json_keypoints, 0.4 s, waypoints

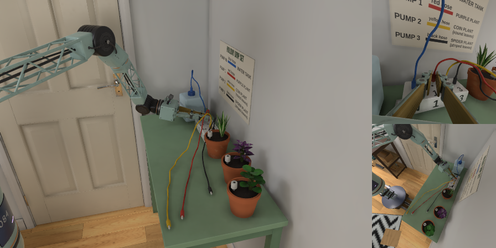R 960 552 95, 92 -34 -19, -35 -94 0, 13. Camera 572 -754 776, 19 86 -47, 97 -22 -3
{"arm": {"points": [849.5, 593.2, 118.6, 965.7, 567.7, 95.5, 954.2, 536.9, 95.4]}}

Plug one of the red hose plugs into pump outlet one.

{"arm": {"points": [849.2, 593.9, 103.4, 963.3, 562.6, 81.3, 956.4, 543.8, 81.2]}}
